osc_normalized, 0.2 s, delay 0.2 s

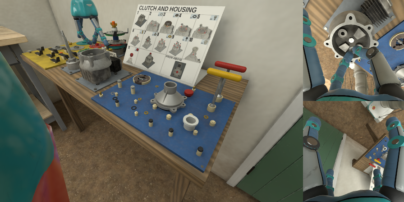R 382 -249 1301, 0 0 -100, 0 100 0, 126, tips 0 -73 123, 72 0 123, 0 72 123, -72 0 123. L 335 610 961, 0 1 -100, 99 16 0, 3, tips 0 7 124, 87 0 116, 0 -9 124, -87 0 116. Base. Head 47 37. Camera 135 64 1085, 54 58 -61, 73 -68 0

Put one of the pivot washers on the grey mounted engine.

[0.000, 0.000, 0.000, 0.000, 0.000, 0.000, -1.00, 0.000, 0.000, 0.000, 0.000, 0.000, 0.000, 0.000, 0.000, 0.000, 0.000, 0.000, 0.000, -0.011, 0.027, -0.036, 0.000, 0.000, 0.000, 0.99, 0.000, 0.000, 0.000, 0.000, 0.000, 0.000, 0.000, 0.000, 0.000, 0.000, 0.000, 0.000, 0.000, 0.000, 0.000, 0.000, 0.000]
